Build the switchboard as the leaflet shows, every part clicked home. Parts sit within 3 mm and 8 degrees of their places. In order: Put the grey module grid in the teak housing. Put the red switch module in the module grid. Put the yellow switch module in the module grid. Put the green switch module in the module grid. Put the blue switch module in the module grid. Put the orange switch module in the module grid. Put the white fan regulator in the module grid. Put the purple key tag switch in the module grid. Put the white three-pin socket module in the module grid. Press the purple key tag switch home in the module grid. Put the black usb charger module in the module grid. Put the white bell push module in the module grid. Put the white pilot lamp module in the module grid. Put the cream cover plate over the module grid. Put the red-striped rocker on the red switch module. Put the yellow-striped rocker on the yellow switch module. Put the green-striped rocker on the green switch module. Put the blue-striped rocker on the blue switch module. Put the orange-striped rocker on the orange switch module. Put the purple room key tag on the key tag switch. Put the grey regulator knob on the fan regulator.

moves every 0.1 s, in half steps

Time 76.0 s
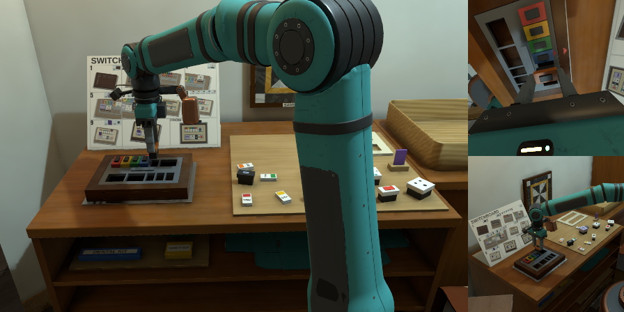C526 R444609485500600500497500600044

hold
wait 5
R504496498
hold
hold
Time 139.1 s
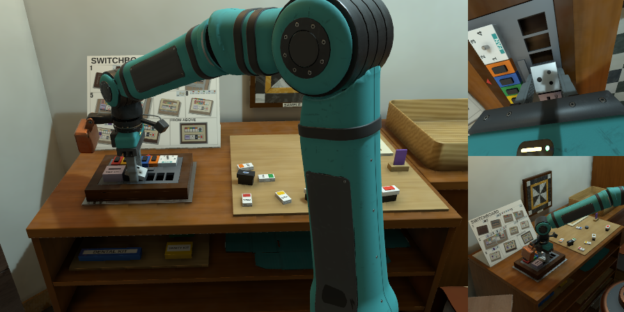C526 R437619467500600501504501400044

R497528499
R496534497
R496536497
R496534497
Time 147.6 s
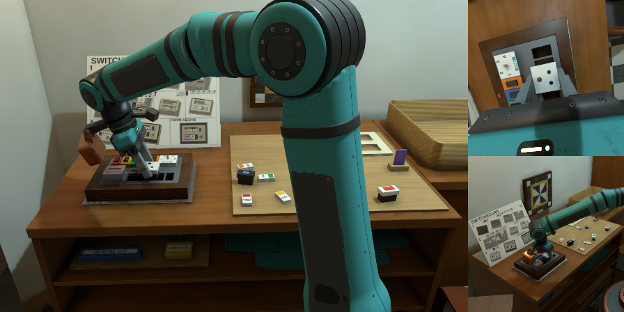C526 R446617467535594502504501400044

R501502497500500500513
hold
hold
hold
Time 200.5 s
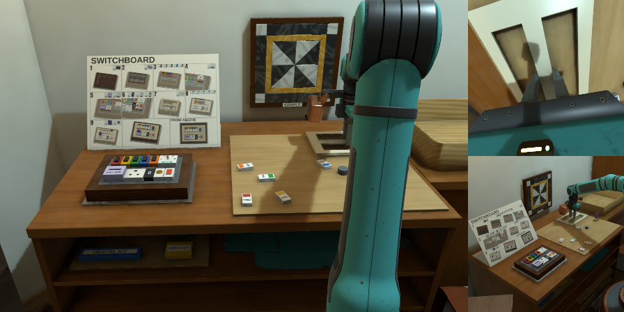C526 R588624529500600500504500400027

R427414474
R398430462
R381446458
R375462454
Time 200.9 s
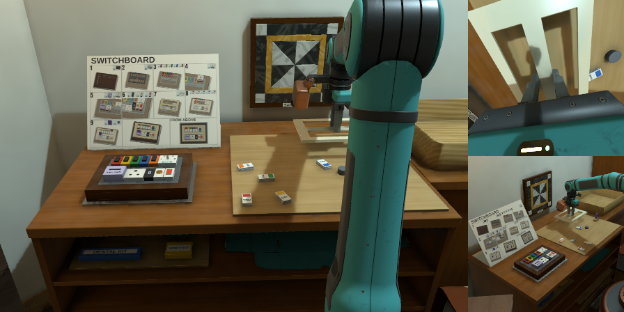C526 R573612524501600500504500400027

R369472453
R369480453
R367486452
R368490454
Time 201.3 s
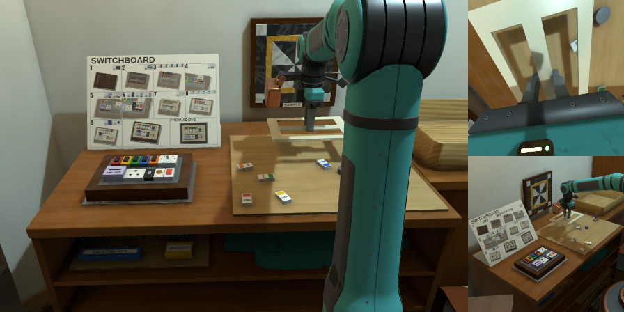C526 R552609516501600500504500400027

R367492452
R369494453
R369496453
R369498453
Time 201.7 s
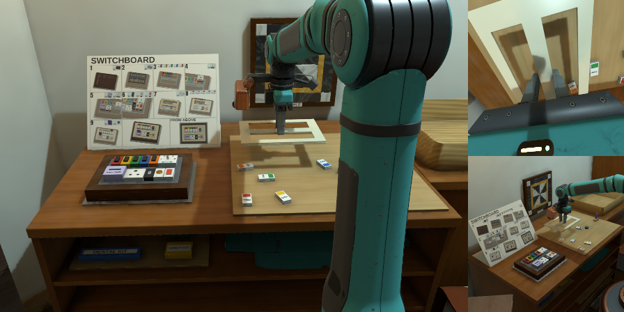C526 R530608508501600500504500400027

R367498452
R367498452
R367498452
R369498453
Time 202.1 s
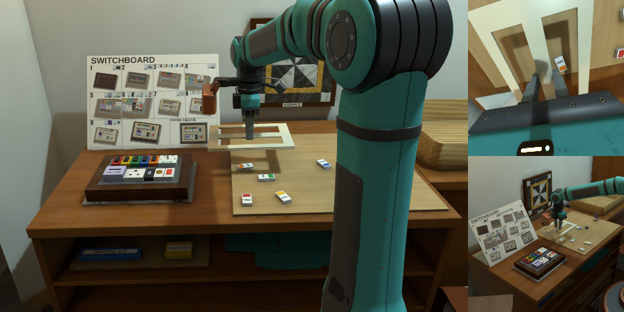C526 R507608500501600500504500400027

R369498453
R369498453
R369498453
R368498454
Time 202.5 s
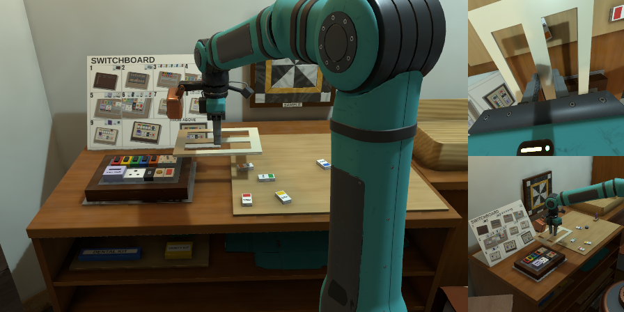C526 R485608492501600500504500400027

R367498452
R367496452
R369496451
R369498453
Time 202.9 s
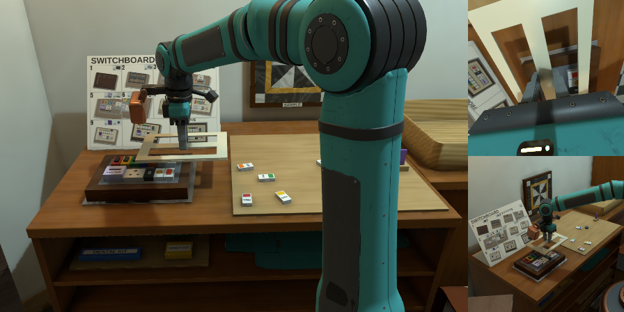C526 R463608484501600500504500400027

R373502455
R385508460
R404514466
R435520476
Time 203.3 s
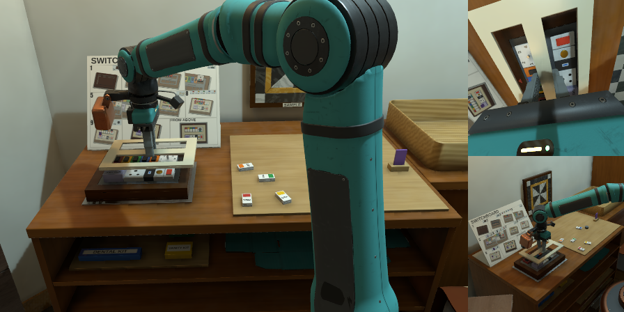C526 R443609477501600500504500400027

R463520486501502502500
R487516493
hold
hold
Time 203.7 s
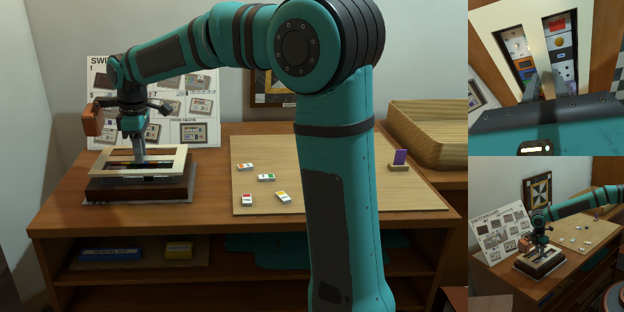C526 R439613476500600500503500400027

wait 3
R502496499
hold
hold
R502500499500498500500
R499502498
R499506498
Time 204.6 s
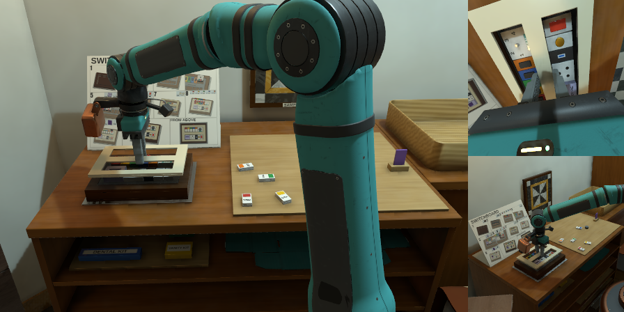C526 R438613476500600500504500400027

R499508498
R501510497
R504512498
R505508497
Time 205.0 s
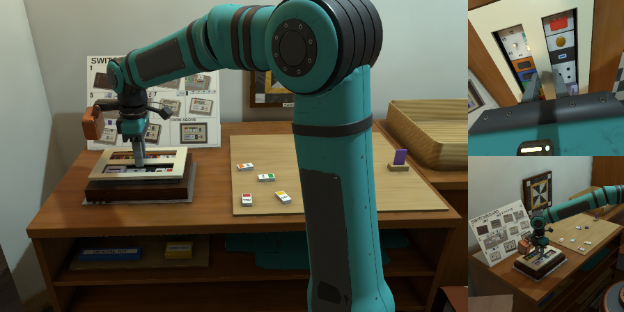C526 R438615476500600500504500400027

R506506499
R506502499
R504502498
R501502497
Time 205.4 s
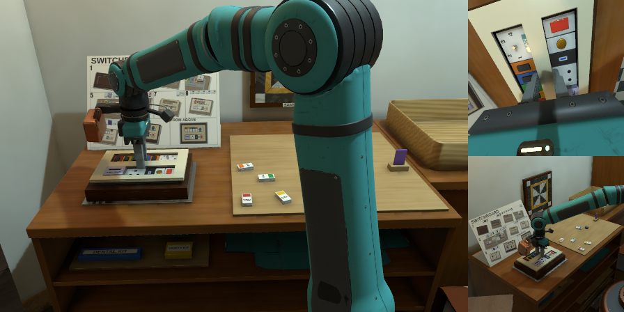C526 R439617476500600500504500400027

R501504497
hold
hold
hold
R501500497500500500510
